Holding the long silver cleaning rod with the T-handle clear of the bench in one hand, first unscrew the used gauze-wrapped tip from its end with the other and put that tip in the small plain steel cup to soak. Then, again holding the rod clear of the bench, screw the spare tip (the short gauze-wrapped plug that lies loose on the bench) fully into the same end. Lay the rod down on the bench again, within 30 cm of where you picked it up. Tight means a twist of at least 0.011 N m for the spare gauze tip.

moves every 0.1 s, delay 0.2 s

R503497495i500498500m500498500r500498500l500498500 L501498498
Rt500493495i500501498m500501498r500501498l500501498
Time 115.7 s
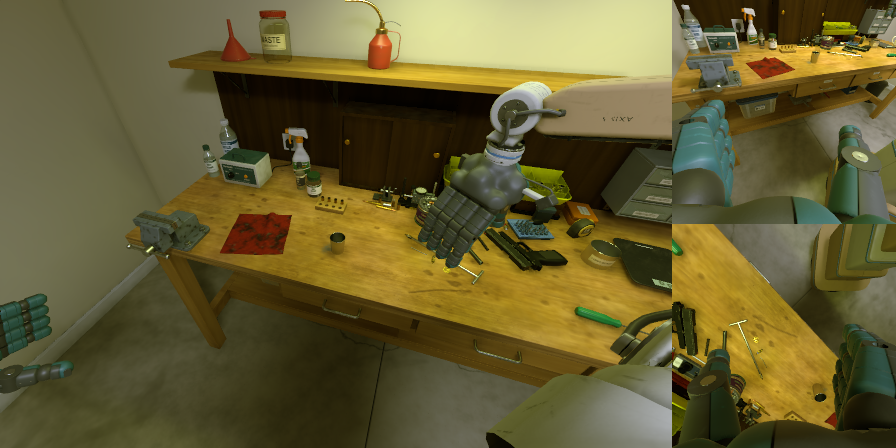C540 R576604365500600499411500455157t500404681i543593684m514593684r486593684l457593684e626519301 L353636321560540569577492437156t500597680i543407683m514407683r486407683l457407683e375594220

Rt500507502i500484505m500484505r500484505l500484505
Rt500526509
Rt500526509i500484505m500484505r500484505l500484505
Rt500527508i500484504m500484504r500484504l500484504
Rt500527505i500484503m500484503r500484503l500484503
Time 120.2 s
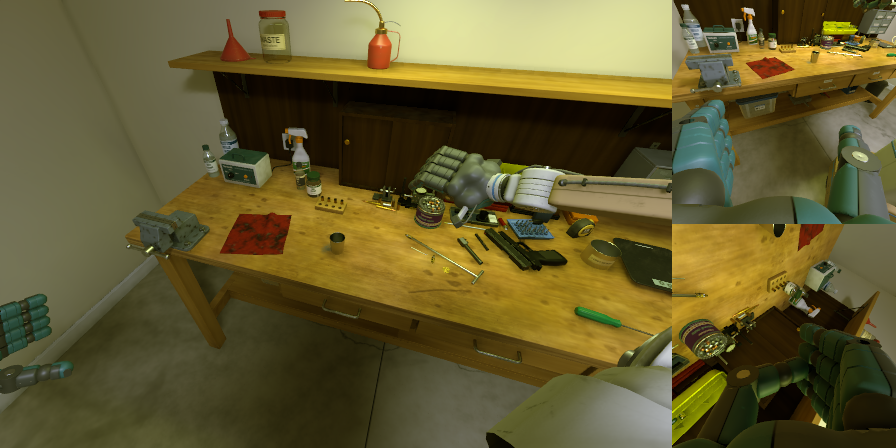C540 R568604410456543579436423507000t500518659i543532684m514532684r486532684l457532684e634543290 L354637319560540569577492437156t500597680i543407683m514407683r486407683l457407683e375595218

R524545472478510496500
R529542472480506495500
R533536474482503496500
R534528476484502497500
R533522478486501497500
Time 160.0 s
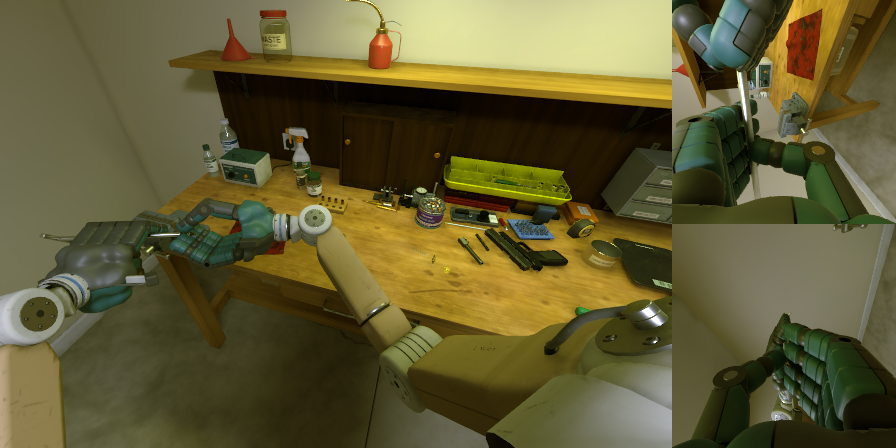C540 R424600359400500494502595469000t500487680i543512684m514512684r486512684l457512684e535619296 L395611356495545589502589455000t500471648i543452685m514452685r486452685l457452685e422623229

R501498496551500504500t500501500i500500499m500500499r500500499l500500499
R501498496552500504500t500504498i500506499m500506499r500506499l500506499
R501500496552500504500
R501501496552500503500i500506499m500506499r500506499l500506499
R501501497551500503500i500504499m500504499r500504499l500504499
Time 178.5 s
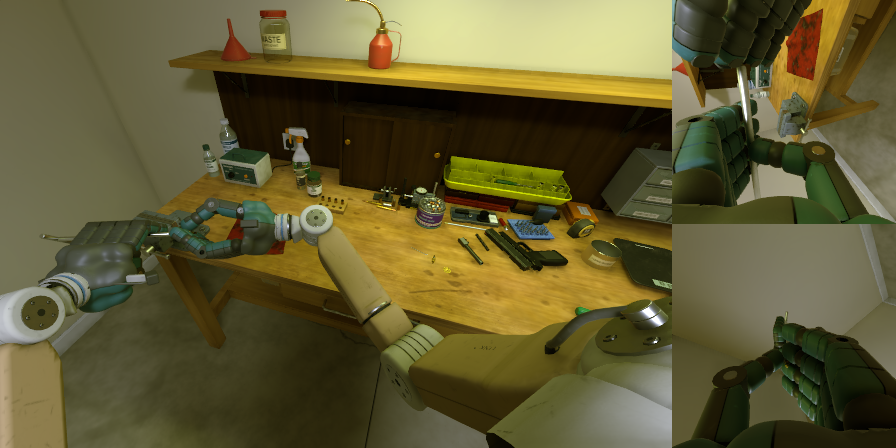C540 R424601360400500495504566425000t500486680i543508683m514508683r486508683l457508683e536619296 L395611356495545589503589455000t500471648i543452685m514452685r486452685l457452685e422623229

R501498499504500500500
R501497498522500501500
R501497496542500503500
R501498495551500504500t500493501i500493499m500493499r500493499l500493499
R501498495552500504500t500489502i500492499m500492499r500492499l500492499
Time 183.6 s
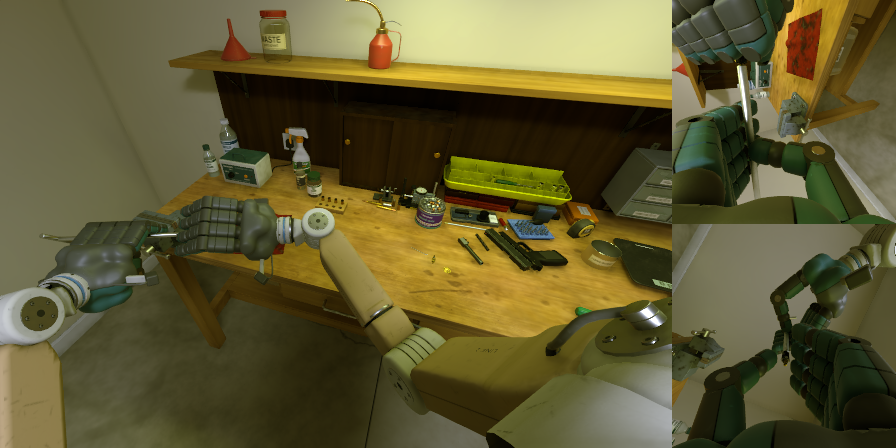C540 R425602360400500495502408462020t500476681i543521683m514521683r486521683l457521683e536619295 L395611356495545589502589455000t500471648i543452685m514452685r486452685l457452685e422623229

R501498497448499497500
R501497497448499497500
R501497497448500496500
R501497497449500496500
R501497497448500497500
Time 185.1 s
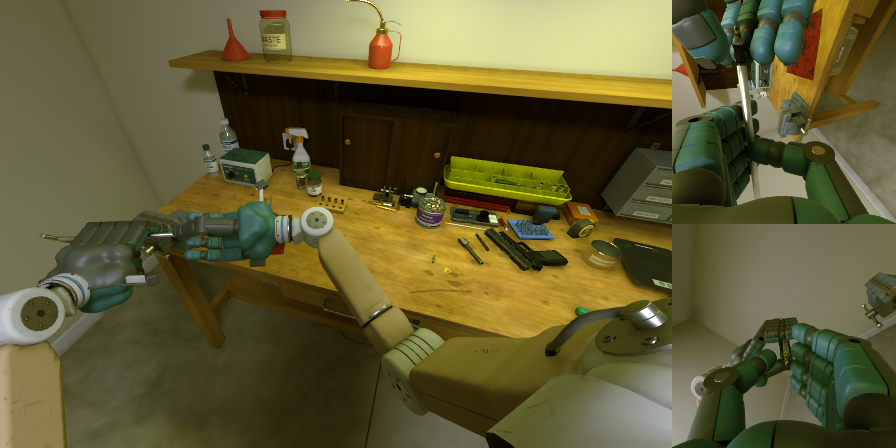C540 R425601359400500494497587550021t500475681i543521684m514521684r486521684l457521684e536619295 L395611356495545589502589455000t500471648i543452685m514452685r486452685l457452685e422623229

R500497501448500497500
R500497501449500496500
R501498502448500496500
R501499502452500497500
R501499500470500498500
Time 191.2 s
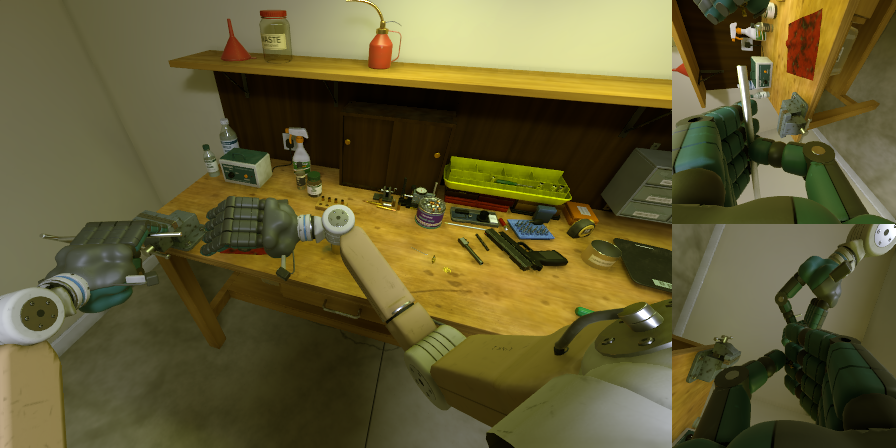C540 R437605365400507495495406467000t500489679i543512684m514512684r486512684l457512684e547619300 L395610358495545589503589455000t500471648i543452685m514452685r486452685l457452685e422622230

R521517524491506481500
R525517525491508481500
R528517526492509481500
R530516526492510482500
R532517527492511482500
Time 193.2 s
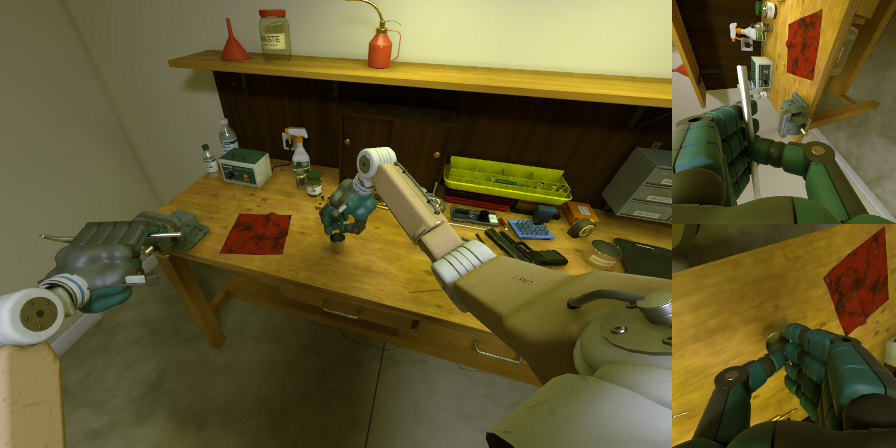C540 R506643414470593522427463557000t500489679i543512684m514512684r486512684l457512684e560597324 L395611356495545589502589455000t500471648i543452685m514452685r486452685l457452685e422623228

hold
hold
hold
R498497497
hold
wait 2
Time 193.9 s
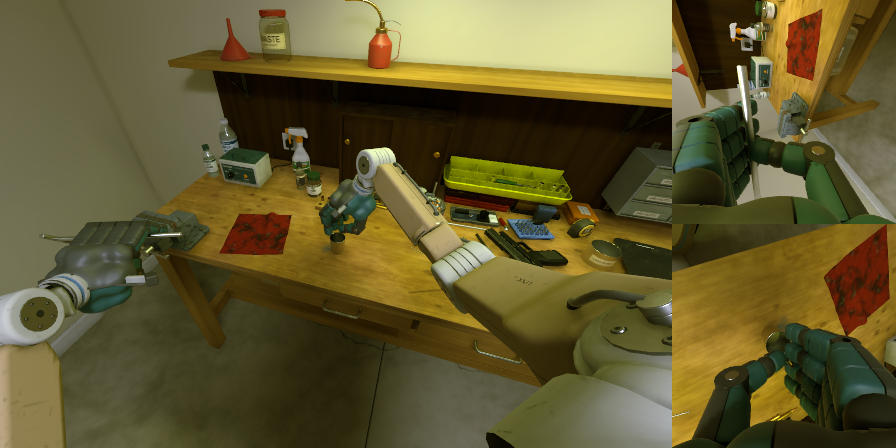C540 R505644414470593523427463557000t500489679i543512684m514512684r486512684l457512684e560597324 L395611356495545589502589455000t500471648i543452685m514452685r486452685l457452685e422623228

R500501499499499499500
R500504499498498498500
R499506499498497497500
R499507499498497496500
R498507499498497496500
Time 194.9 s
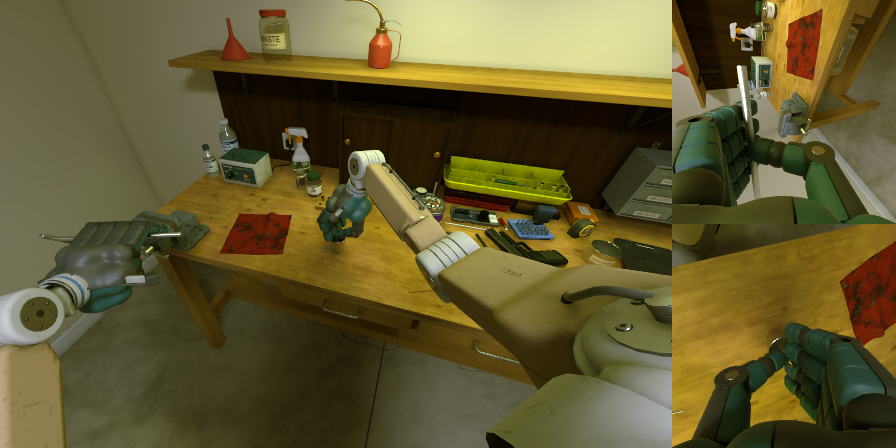C540 R505650415477596515420472553000t500489679i543512684m514512684r486512684l457512684e552594328 L395611356495545589502589455000t500471648i543452685m514452685r486452685l457452685e422623228

hold
Rt500498500i500499500m500499500r500499500l500499500
Rt500499500i500499500m500499500r500499500l500499500
Ri500501500m500501500r500501500l500501500
Ri500502500m500502500r500502500l500502500
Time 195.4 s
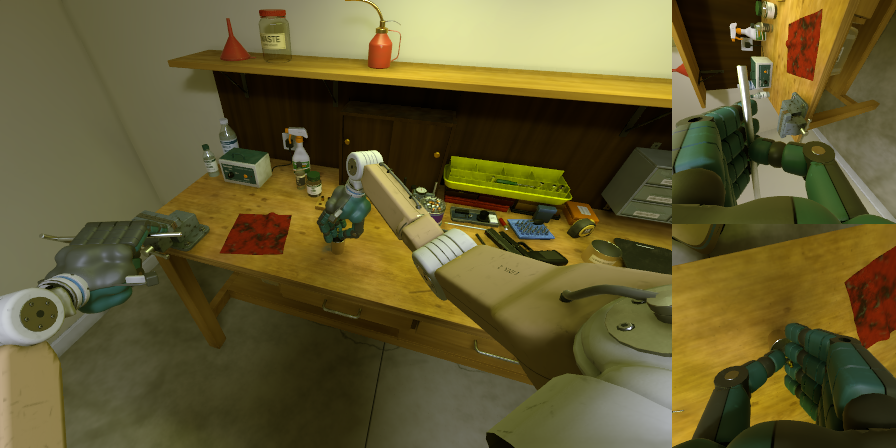C540 R505651415478597514419474553000t500488680i543512684m514512684r486512684l457512684e551593328 L395611356495545589502589455000t500471648i543452685m514452685r486452685l457452685e422623228

Rt500499500i500503500m500503500r500503500l500503500
Rt500498500i500503500m500503500r500503500l500503500
Rt500493500i500506500m500506500r500506500l500505500
Rt500489500i500508499m500510499r500510499l500508499
Rt500490500m500511499r500511499
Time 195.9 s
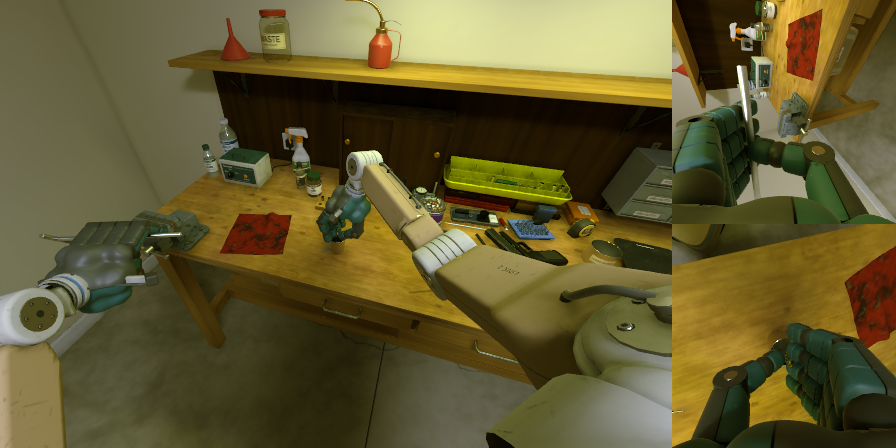C540 R505651415478597514419474553003t500487680i543515684m514515684r486515684l457515684e551593328 L395611356495545589502589455000t500471648i543452685m514452685r486452685l457452685e422623228

Rt500492500m500509499r500509499
hold
hold
hold
hold
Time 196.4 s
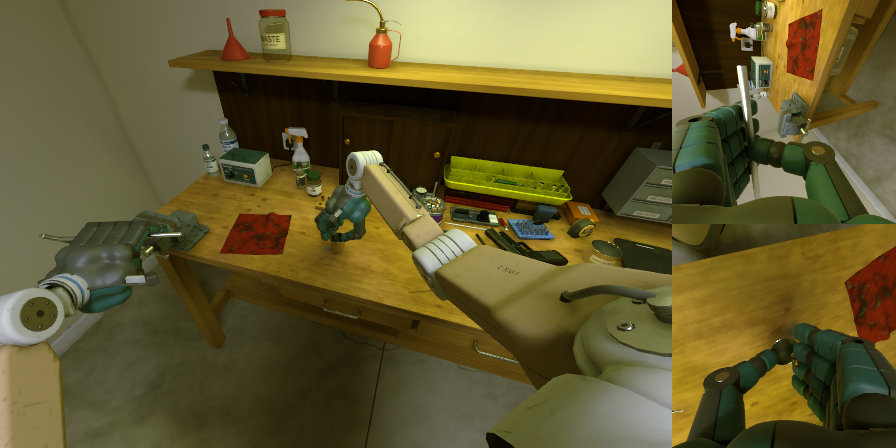C540 R505651415478597514419474553022t500476680i543524683m514524683r486524683l457524683e551593328 L395611356495545589502589455000t500471648i543452685m514452685r486452685l457452685e422623228

R503498496m500502500r500502500
R505499494
hold
R501498498m500501501r500501501
hold
Rm500500501r500500501
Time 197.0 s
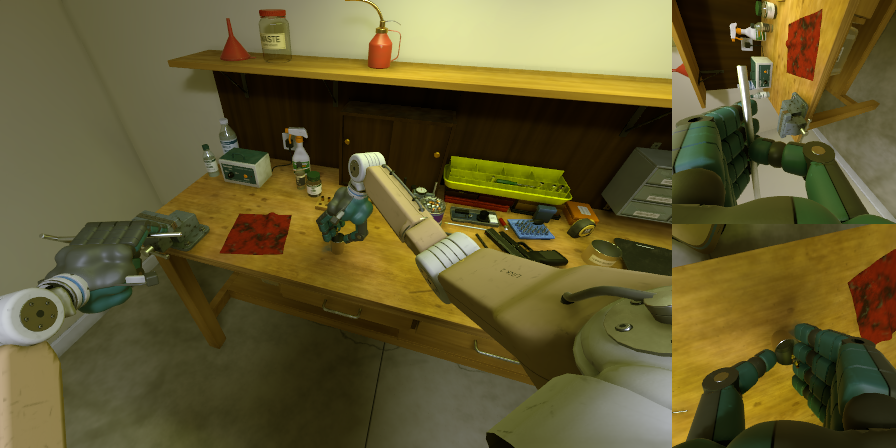C540 R506652413478597514419474553024t500475680i543525683m514525683r486525683l457525683e553594327 L395611356495545589502589455000t500471648i543452685m514452685r486452685l457452685e422623228

Ri500497500l500497500
hold
Ri500498500l500498500
hold
Rm500501500r500501500
hold
Rm500500501r500500501
Rm500500501r500500501
Rm500500501r500500501
Rm500501500r500501500
Rm500501500r500501500
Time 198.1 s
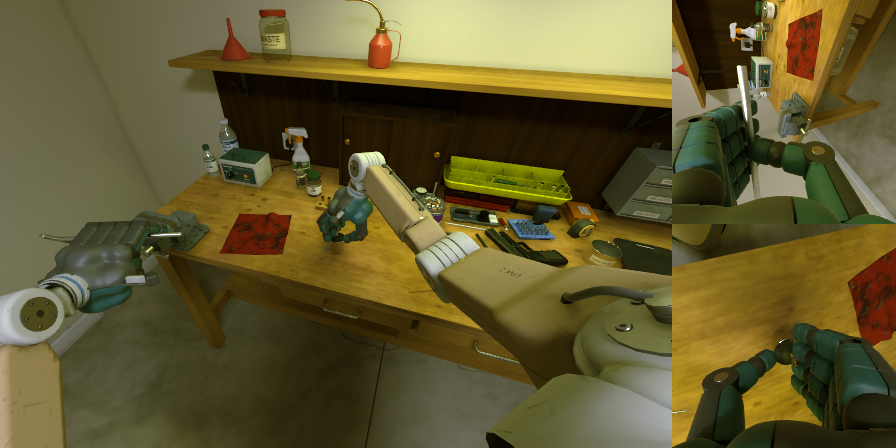C540 R506652414478597514419474553022t500475680i543523684m514523684r486523684l457523684e553594327 L395611356495545589502589455000t500471648i543452685m514452685r486452685l457452685e422623228

hold
hold
Rm500501500r500501500
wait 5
R503497496
R506497494
R505498495m500501500r500501500
hold
Rm500501499r500501499
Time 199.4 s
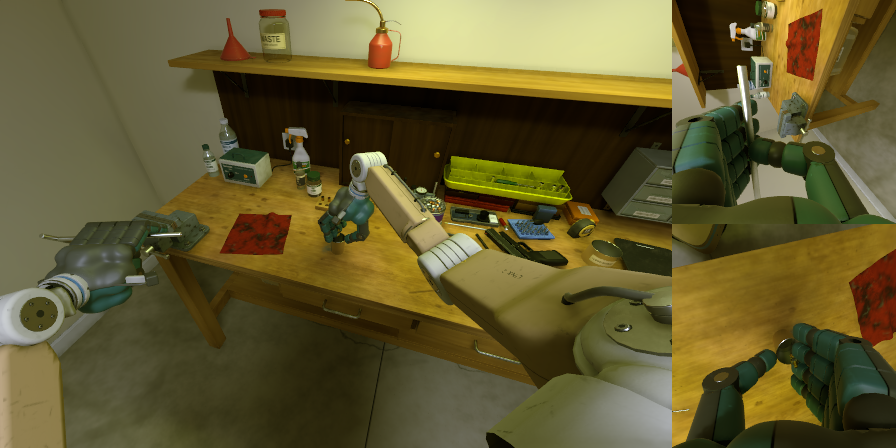C540 R508651413478597514419474553021t500475680i543522684m514522684r486522684l457522684e554595326 L395611356495545589502589455000t500471648i543452685m514452685r486452685l457452685e422623228

hold
hold
Rt500515498i500509500m500509500r500509500l500509500
Rt500523491i500508500m500508500r500508500l500508500
Rt500523490i500507499m500507499r500507499l500507499
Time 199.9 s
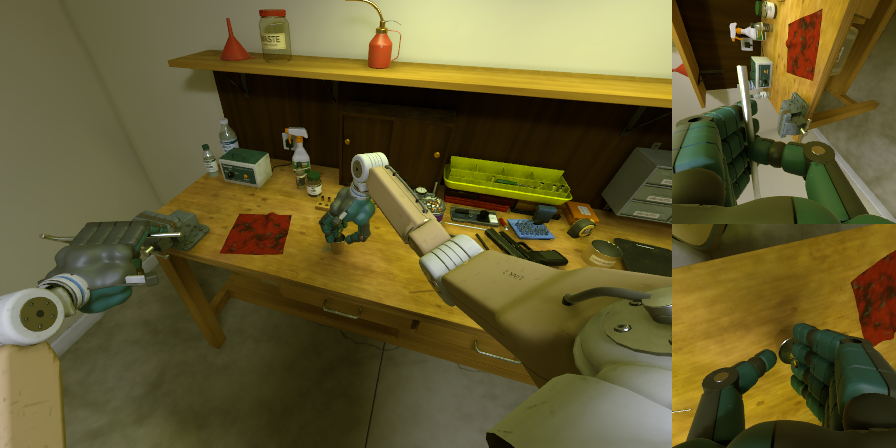C540 R508652413478597514419474553021t500475680i543522683m514522683r486522683l457522683e554595326 L395611356495545589502589455000t500471648i543452685m514452685r486452685l457452685e422623228

Rt500522488i500507499m500507499r500507499l500507499
Rt500521487i500508499m500508499r500508499l500508499
Rt500520486i500510500m500510500r500510500l500510500
Rt500518485i500513501m500513501r500513501l500513501
Rt500516487i500513502m500513502r500513502l500513502
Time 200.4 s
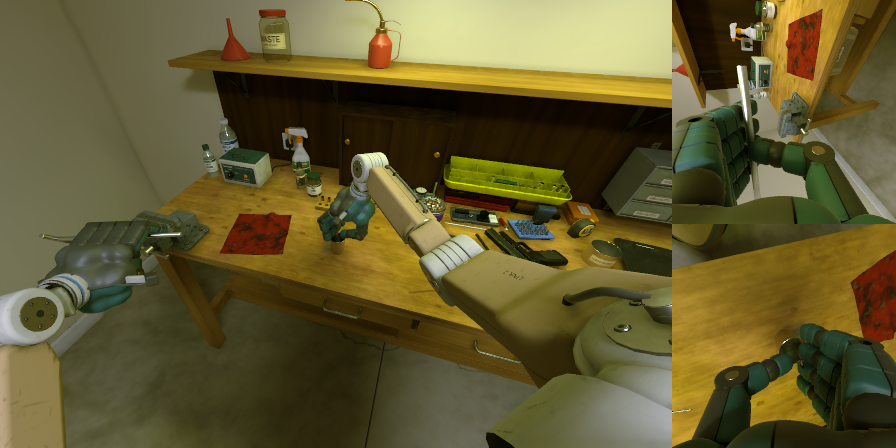C540 R508652413478597514419474553007t500501669i543534682m514534682r486534682l457534682e554595326 L395611356495545589502589455000t500471648i543452685m514452685r486452685l457452685e422623228

Rt500514489i500509502m500509502r500509502l500509502
Ri500502502m500502502r500502502l500502502
Ri500492501m500492501r500492501l500492501
Ri500488499m500488499r500488499l500488499
Ri500489499l500489499
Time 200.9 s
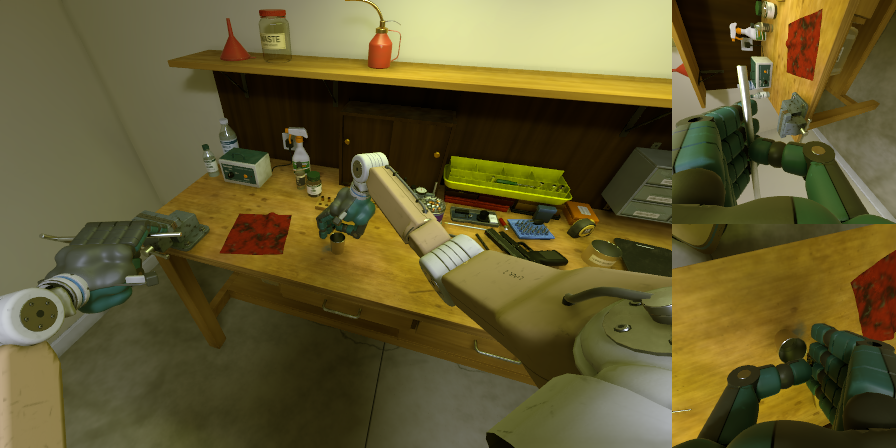C540 R508652413478597514419474553001t500521654i543548684m514548684r486548684l457548684e554595326 L395611356495545589502589455000t500471648i543452685m514452685r486452685l457452685e422623228

Rm499496499r501496499
Rm500496499r500496499
Ri500498500l500498500
Ri500498500m500498500r500498500l500498500
hold
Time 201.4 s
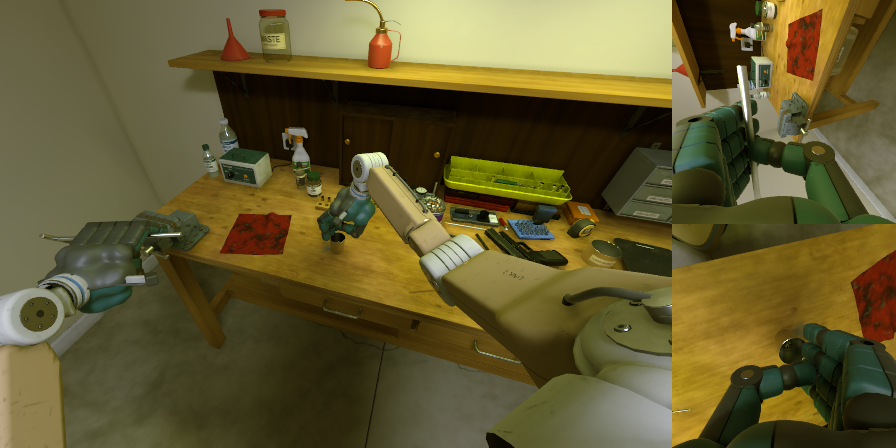C540 R508652413478597514419474553000t500525651i543537684m514537684r486537684l457537684e554595326 L395611356495545589502589455000t500471648i543452685m514452685r486452685l457452685e422623228

R500497498t500487512i500498500m500498500r500498500l500498500
R507491499501497499500t500457529i500492500m500492500r500492500l500492500
R515484500502494498500i500487500m500487500r500487500l500487500
R524486499502489497500i500487500m500487500r500487500l500487500
R531494497503483495500t500480509i500487499m500487499r500487499l500487499
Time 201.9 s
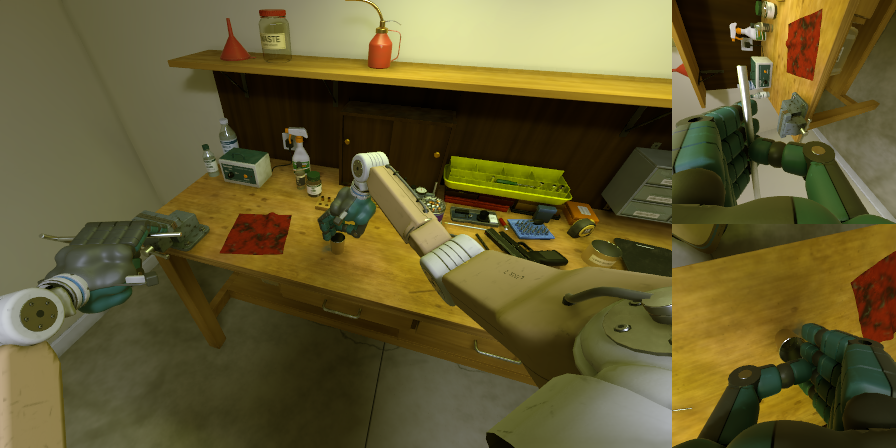C540 R509650413479597514418474551000t500517660i543533684m514533684r486533684l457533684e555595327 L395611356495545589502589455000t500471648i543452685m514452685r486452685l457452685e422623228

R535498495504480494500t500493503i500499499m500499499r500499499l500499499
R536499494504479494500t500495502i500498500m500498500r500498500l500498500
R535498494503479494500i500496500m500496500r500496500l500496500
R534498494503479493500t500503498i500496499m500496499r500496499l500496499
R534498493503478493500t500510495i500495498m500495498r500495498l500495498
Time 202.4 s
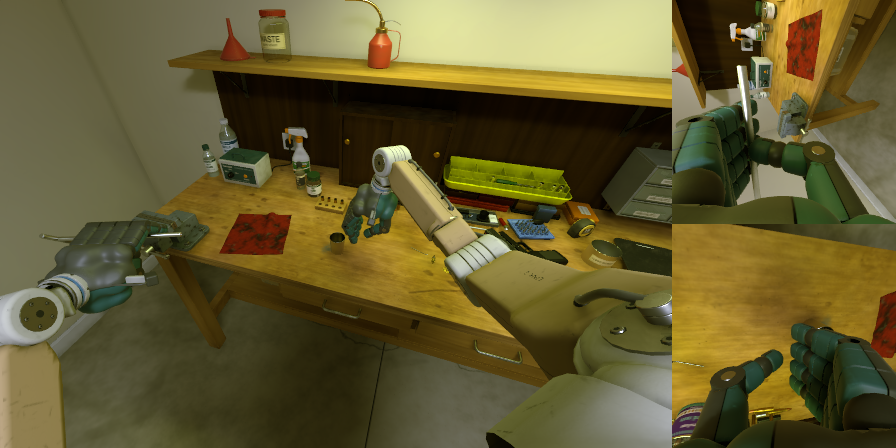C540 R526647412483597514404480521010t500485679i543521683m514521683r486521683l457521683e567595325 L395611356495545589502589455000t500471648i543452685m514452685r486452685l457452685e422623228

R534498492502478494500t500498500i500497500m500497500r500497500l500497500
R534503492502479493500t500501500i500499500m500499500r500499500l500499500
R533510491502479493500t500503499i500498500m500498500r500498500l500498500
R531514491501479494500t500507497i500498499m500498499r500498499l500498499
R532513490501478494500t500495502i500500501m500500501r500500501l500500501
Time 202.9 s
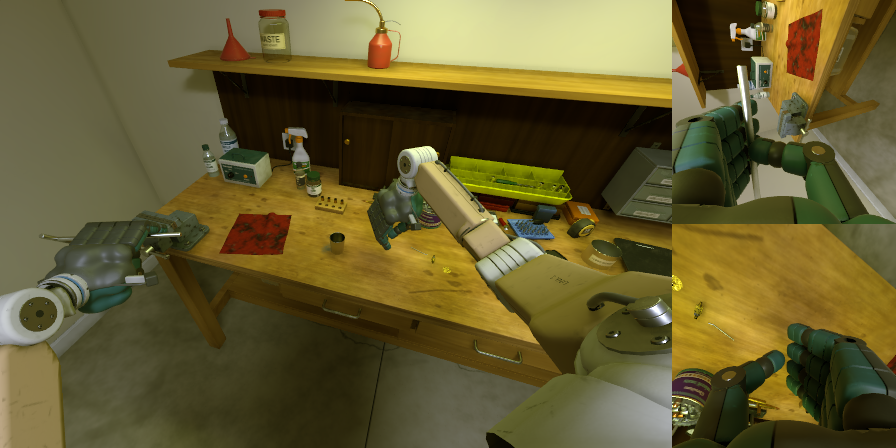C540 R545648409489599513402492479003t500487678i543515683m514515683r486515683l457515683e579594322 L395611356495545589502589455000t500471648i543452685m514452685r486452685l457452685e421623228

R531509490501478493500
R530505490501479493500
R529503489500479494500
R529503488500478494500
R529503489500478493500
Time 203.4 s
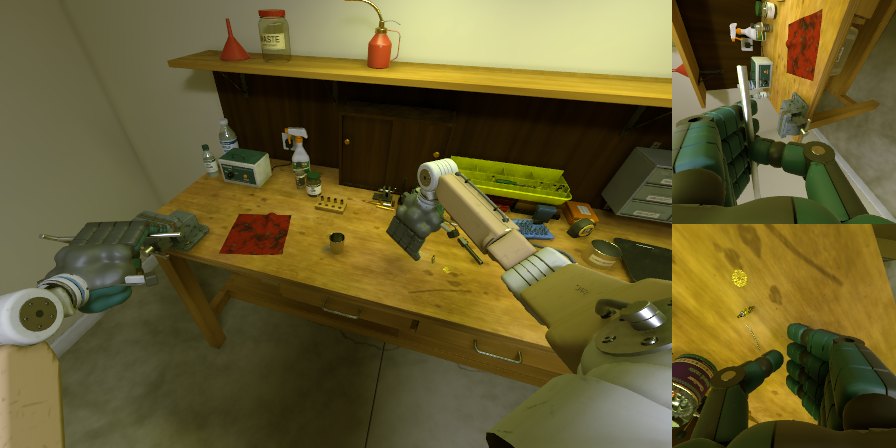C540 R562655404496599512419504441005t500485679i543515683m514515683r486515683l457515683e589594316 L394611356495545589502589455000t500471648i543452685m514452685r486452685l457452685e421623228

R528503489499479494500
R524502490498482495500
R519502491499485495500
R510500494500491497500
R504498496500497499500
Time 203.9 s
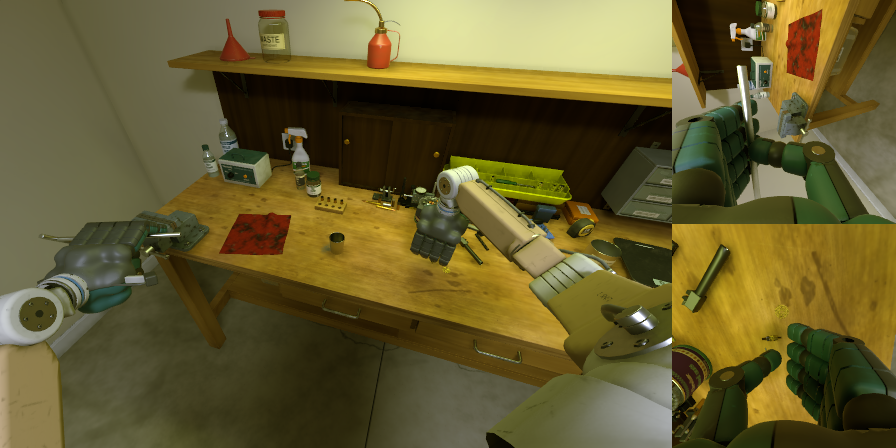C540 R577658398502600510450509414007t500483680i543515684m514515684r486515684l457515684e597593311 L394611356495545589502589455000t500471648i543452685m514452685r486452685l457452685e421623228

R500497498
hold
R499498499500500500500t500491500i500498500m500498500r500498500l500498500
Rt500485501
Rt500475505
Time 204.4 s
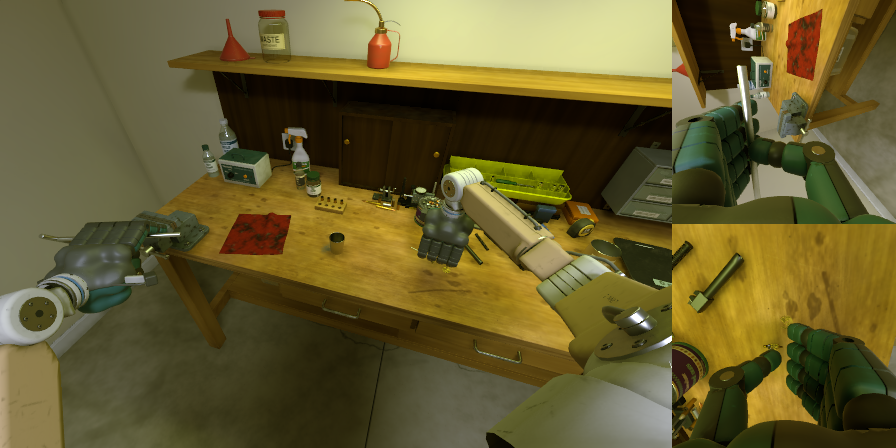C540 R580659397504599510457510410007t500483680i543515684m514515684r486515684l457515684e599593310 L394611356495545589502589455000t500471648i543452685m514452685r486452685l457452685e420623228

Rt500475505
Rt500475503
Rt500479500
R500498498t500482499
Rt500482498
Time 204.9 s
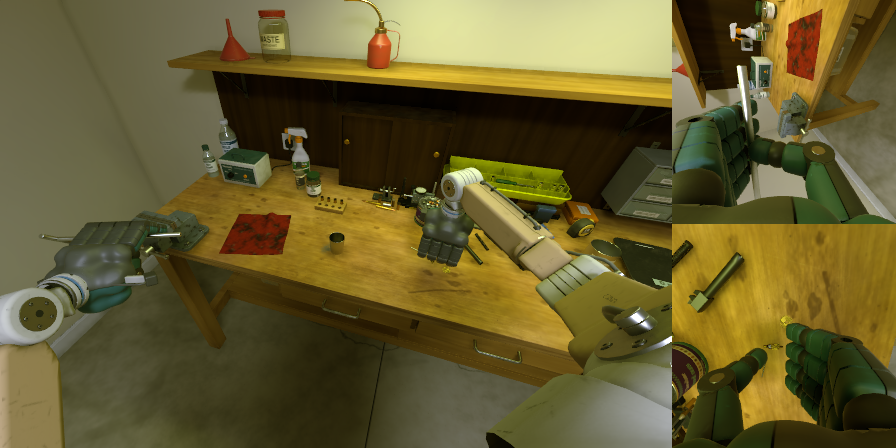C540 R580659397504599509457510410030t500458685i543513684m514513684r486513684l457513684e599593310 L394611356495545589502589455000t500471648i543452685m514452685r486452685l457452685e421623228

Rt500483497
Rt500484496
Rt500489497
hold
hold
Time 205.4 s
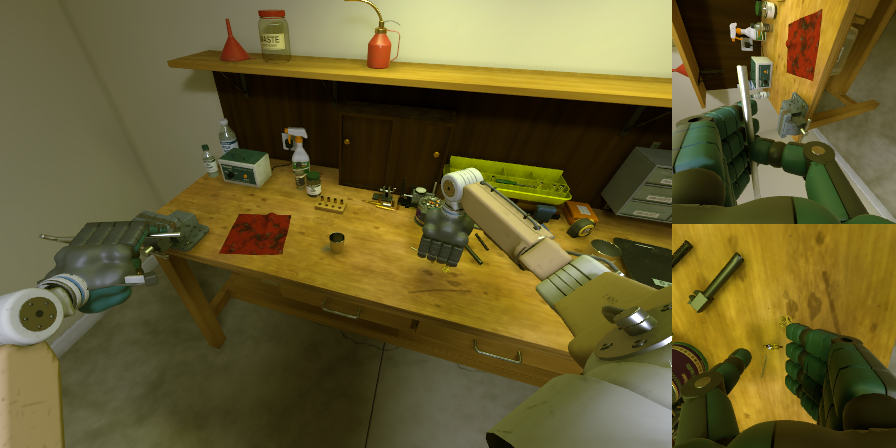C540 R580659397504599509457510410051t500437683i543513684m514513684r486513684l457513684e599593310 L394611356495545589502589455000t500471648i543452685m514452685r486452685l457452685e421623228

R501501503500499500500
R503504508
R504507512500498500500
R505509515501497500500
R504509513
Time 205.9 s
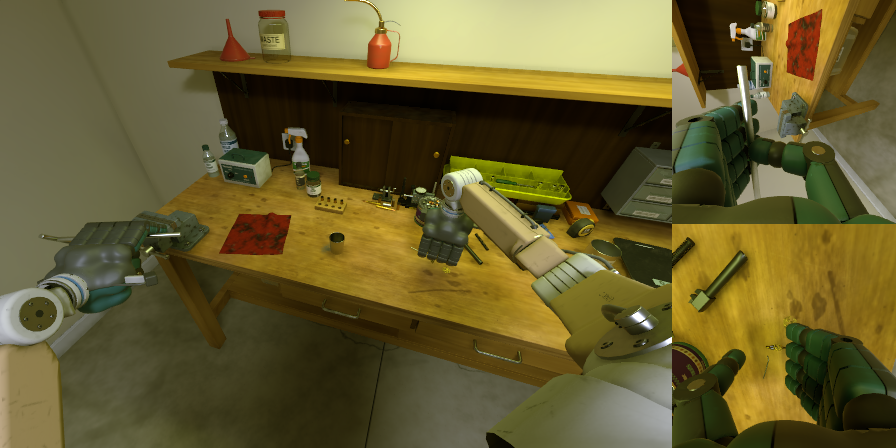C540 R581660400504600509458510410059t500429680i543513684m514513684r486513684l457513684e597592312 L394611356495545589502589455000t500471648i543452685m514452685r486452685l457452685e421623228

R503508508501499499500
R501507503501499499500
R500506499
R500505498
R500504498
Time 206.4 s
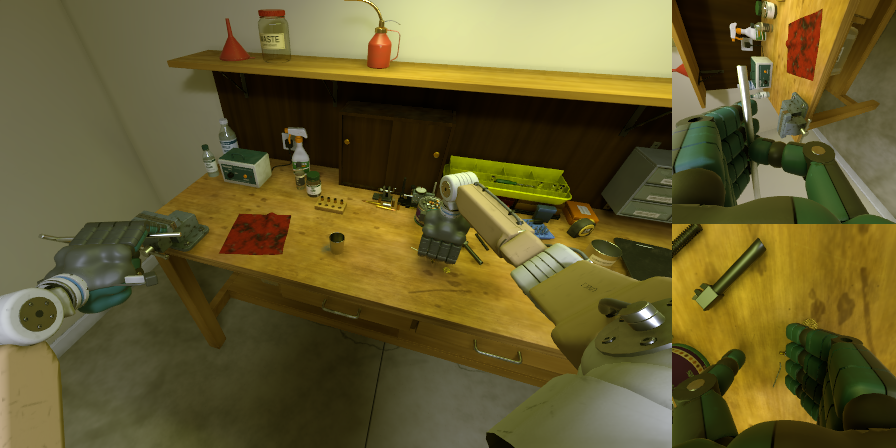C540 R583666405504600509461510408059t500428680i543513684m514513684r486513684l457513684e590592317 L394611356495545589502589455000t500471648i543452685m514452685r486452685l457452685e421623228

hold
R500502499i500501500m500501500r500501500l500501500
hold
Ri500502500m500502500r500502500l500502500
R499502498i500502501m500502501r500502501l500502501
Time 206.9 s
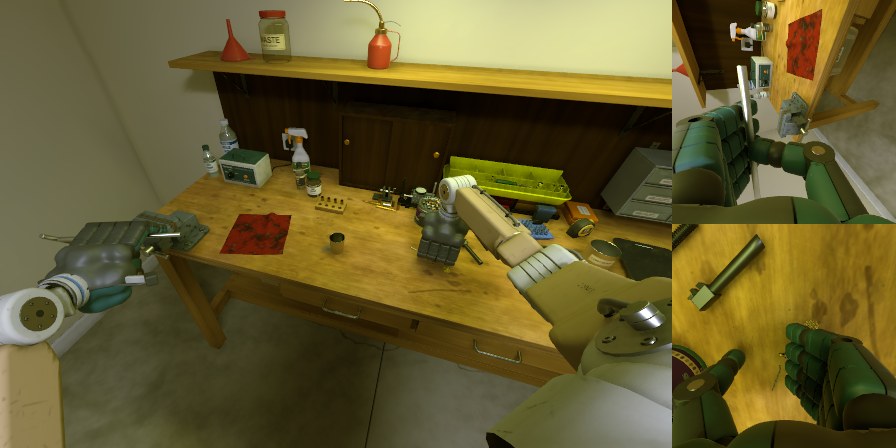C540 R583668406504599510462510408059t500428680i543513683m514513683r486513683l457513683e590593318 L394611356495545589502589455000t500471648i543452685m514452685r486452685l457452685e421623229

R496501498
R493501499
R490501498i500501502m500501502r500501502l500501502
R488501496i500500502m500500502r500500502l500500502
R487502492i500500501m500500501r500500501l500500501
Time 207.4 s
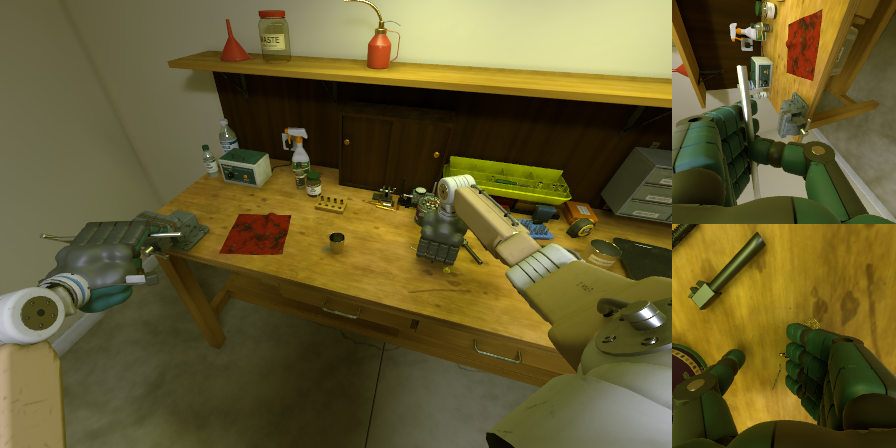C540 R583668407504599510462511408060t500428680i543514683m514514683r486514683l457514683e589593318 L394611356495545589502589455000t500471648i543452685m514452685r486452685l457452685e421623229

R486502488
R487502484500504501500i500503500m500503500r500503500l500503500
R490502483500509501500i500504499m500504499r500504499l500504499
R494502484499516500500i500506499m500506499r500506499l500506499
R497501487499523501500i500506499m500506499r500506499l500506499
